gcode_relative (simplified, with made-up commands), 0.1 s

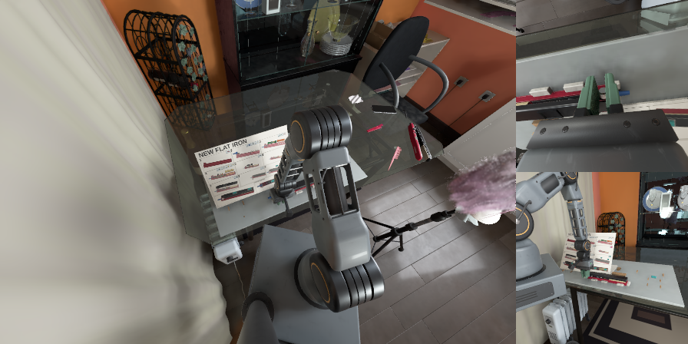R 353 147 46, 0 0 -100, -56 83 0, 13. Base. Head 12 58. Camera 7 181 828, 52 11 -85, 21 -98 0

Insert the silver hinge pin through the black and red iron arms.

G91 G1 X0.0 Y0.0 Z0.0 A0.0 B0.0 C0.0 S28.4
